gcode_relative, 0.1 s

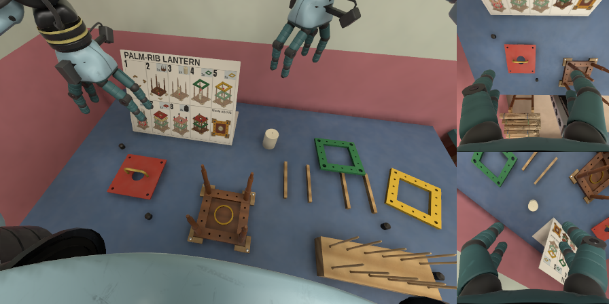R 571 -73 351, 0 0 -100, -71 71 0, 89, tips 19 -52 131, 19 53 131, -19 53 131, -19 -53 131. L 381 311 315, 0 0 -100, 0 -100 0, 112, tips 19 66 131, 19 -66 131, -19 -66 131, -19 66 131. Base. Camera 123 14 598, 54 9 -84, 17 -98 0

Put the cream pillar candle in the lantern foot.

T1 G91 G1 X-0.1 Y-0.4 Z-24.2 A0.0 B0.0 C0.0 S69.4
T1 M100 (thumb) 0.0 2.0 -0.1
T1 M100 (index) 0.0 -1.9 -0.1
T1 M100 (middle) 0.0 -2.0 -0.1
T1 M100 (ring) 0.0 2.0 -0.1
